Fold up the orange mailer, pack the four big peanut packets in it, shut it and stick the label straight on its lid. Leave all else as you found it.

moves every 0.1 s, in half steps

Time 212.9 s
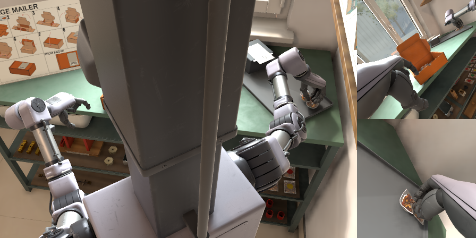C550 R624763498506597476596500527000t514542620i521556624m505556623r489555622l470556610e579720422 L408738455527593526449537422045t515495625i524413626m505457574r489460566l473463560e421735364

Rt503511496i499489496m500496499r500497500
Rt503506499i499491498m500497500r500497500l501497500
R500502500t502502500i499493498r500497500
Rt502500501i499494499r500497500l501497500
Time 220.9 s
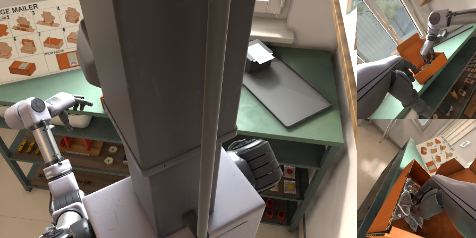C550 R459759493501597523412490546001t514536624i521552625m505552626r489547621l472548610e506742402 L408738455527593526449537422088t515510624i526398625m505416625r487426621l470443605e421735364

Lm500473504l488444508
Lm500485499r498481498
Lr499490499l498489495
Ll499496498
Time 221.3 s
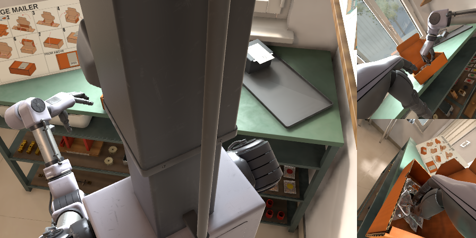C550 R459759493501597523412490546001t514536624i521552625m505552626r489547621l472548610e506742402 L408738455527593526449537422096t515512623i526395624m505394625r484394622l461400604e421735364

hold
hold
Rt501500500i500501500m500501500r500503501l499503500 L483484499492492494500t500492501i499506501m500504500r500503500l500502501
Rt500490501i501513502m500513501r499513502l497515502 L466470501485486486500t500489501i499509501m500508500r501507500l501505502
Rt500478501i502522502m500528501r497529502l494528502 L457464503484484485500t500486501i499512500m500511500r501510500l501507503
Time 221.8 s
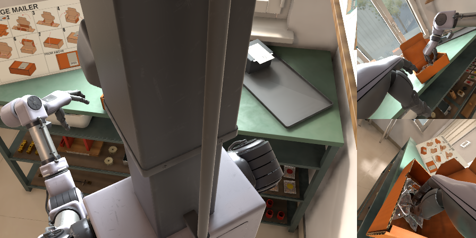C550 R459759493501597523412490546006t515534625i521555626m505555626r489551622l471552610e506742402 L405735455530593522455534418092t515506624i525401625m505397625r484397622l461400604e417733365

Rt500474500i503530500m500531500r497530501l494529500 L459464502481482485500t500488500i499511500m500511500r501510499l501506503
Rt500480499i502521499m500521499r498521499l496519499 L462464499481482485500t500489500i499510500m500511500r501510500l501505503
Ri501513498m500510499r499510499 L462466499484482485500t500489500i499510500m500511500r501511500l502507503
Rt500497499m500503499r499508499l499507499 L459464499482482483500t500493500i499511500m500511500r501511500l502507502
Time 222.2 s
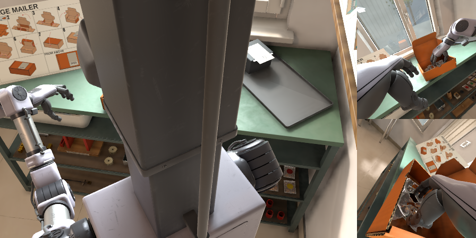C550 R459759493501597523412490546060t515509625i524583626m505584626r486580622l465581611e506742402 L396727455538591514470527408064t515492624i524414625m505411625r485410622l462408608e409726368

R500500500l499505499 L457464501481482485500t500494500i500505500m500511500r501511500l502508502
L459464502482484486500t500496500i500505500m500505500r501506500l502508501
R500496500 L460466501484484485500t500496500i500504500m500505500r500505500l501505500
R500478500 L460466501482482483500t500497500r500504500l501504500
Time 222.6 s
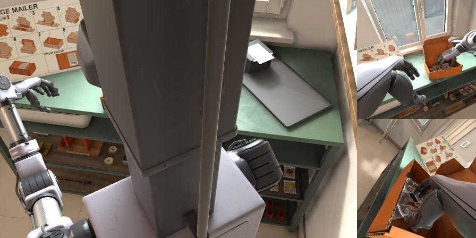C550 R459759493501597523412490546062t515509624i524585625m505585625r486586622l464586610e506742402 L387719455548588507485516402049t515486624i523422625m505421625r486420622l465418610e402717370

R499458499 L460468501481482485500t500497500m500501500l501504500
R496442493 L460466501482482486500t501486498i499507499m500504499l501504500
R498436483499502501500 L459464499484482485500t500499500i500499500m500501500l500501500
R512444465497508506500 L460466498484484485500i500499500l500501500
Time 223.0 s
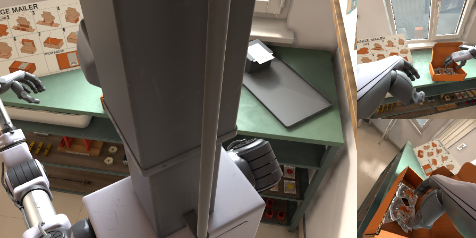C550 R458748491500597523412489547062t515509624i524585625m505585625r486586622l464586610e503739404 L379711455557582502499503400036t516477623i523427625m505424624r487423622l465422610e396707372

R527454449494514508500 L460466498482484486500m500499501
R541476441491518511500 L462468499482482486500i500499500
R553490436491522514500 L460466501481482485500
R559496434489524515500 L460466501481482485500
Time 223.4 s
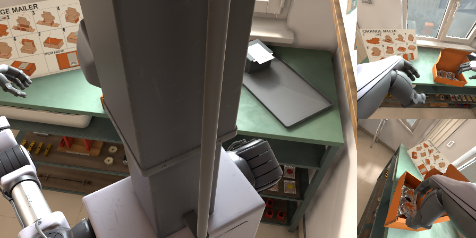C550 R466741478495598519420484558062t515509624i524585625m505585625r486586622l464586610e505745395 L370704455566575499512488401044t515483624i523424625m505423625r487423622l465422610e391693374

R554498441488524514500 L462468499485484486500
R536500462491516508500 L477480499490490492500
hold
L500500503
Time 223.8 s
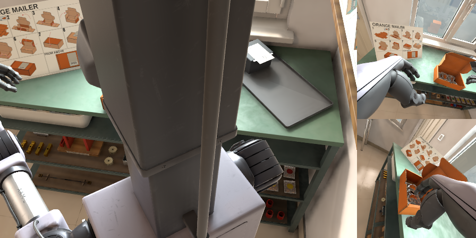C550 R474740469490598515429482568062t515509624i524585625m505585625r486586622l464586610e509750389 L365699454571570498518479404044t515483624i523424625m505423625r487423622l465422610e388681374

hold
hold
hold
hold
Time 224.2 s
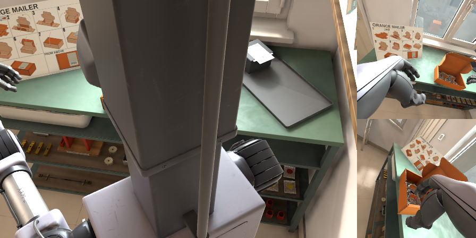C550 R474740470490598514429483568062t515509624i524585625m505585625r486586622l464586610e509750389 L365699455571570498518479404044t515483624i523424625m505423625r487423622l465422610e388681374

hold
hold
hold
B501502494
B503506484
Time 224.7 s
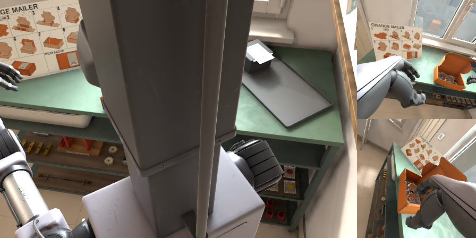C550 R475740470490598515430483569062t515509624i524585625m505585625r486586622l464586610e509750389 L367699456571570497517479404044t515483624i523424625m505423625r487423622l465422610e388681375

B505511472
B507515461
B509518450
B511521442
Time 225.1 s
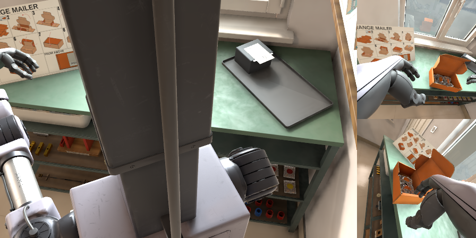C550 R486740471492598516439483577062t515509624i524585625m505585625r486586622l464586610e510750387 L377699471570570488504479402044t515483624i523424625m505423625r487423622l465422610e388681386

R500498500 B512524434
B513525430
B514527424
B515528423
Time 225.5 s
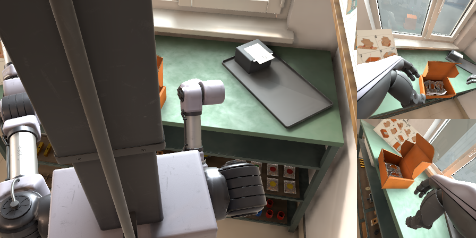C550 R506740469496598517458483589062t515509624i524585625m505585625r486586622l464586610e510750383 L399699494566570473483479404044t515483624i523424625m505423625r487423622l465422610e391680408

B515528424
B514526427
B513524432
B512523436
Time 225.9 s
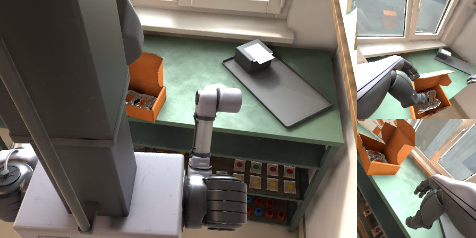C550 R524740464499598518478483596062t515509624i524585625m505585625r486586622l464586610e510750378 L426699511558570459462479410044t515483624i523424625m505423625r487423622l465422610e400680430

B510520446
B508517454
B506513465
B504508477
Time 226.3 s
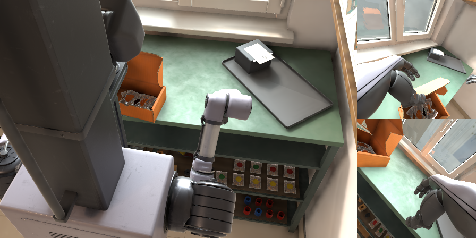C550 R534740459502598518490483598062t515509624i524585625m505585625r486586622l464586610e509750376 L443699519553570452451479415044t515483624i523424625m505423625r487423622l465422610e407680442

B502503489
hold
hold
hold
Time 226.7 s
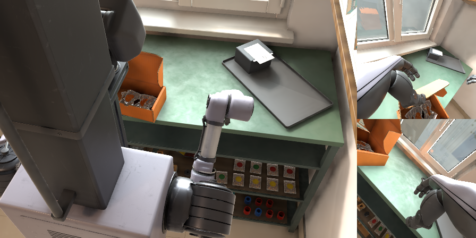C550 R535740459502598517492483598062t515509624i524585625m505585625r486586622l464586610e509750375 L444699519552570452450479416044t515483624i523424625m505423625r487423622l465422610e409681444

hold
hold
R480510523499492511500 L517502498
R459522547499482525500 L534506496
R453524556499478528500 L543506497
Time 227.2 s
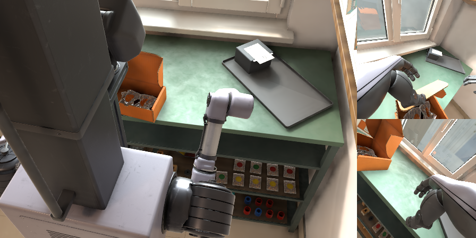C550 R530743464492598517487482598062t515509624i524585625m505585625r486586622l464586610e511749377 L448700519552570452450479416044t515483624i523424625m505423625r487423622l465422610e411682443

R453524556499480528500 L543506497500498500500
R450526555500480530500 L540506496
R449526557500480530500 L539506495
R453526556500480530500 L540506496
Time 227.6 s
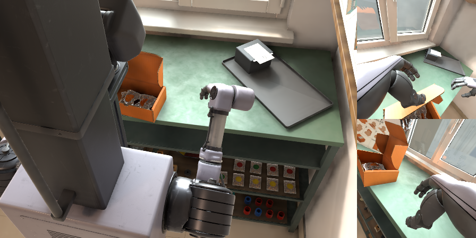C550 R519748476469594512475480595062t515509624i524585625m505585625r486586622l464586610e515745382 L457701518552570452451479415044t515483624i523424625m505423625r487423622l465422610e415685442

R452526557500480530500 L540506496500498500500
R452526557500480530500 L540506496
R450528558500480530500 L540506496
R452528557500480530500 L540504496
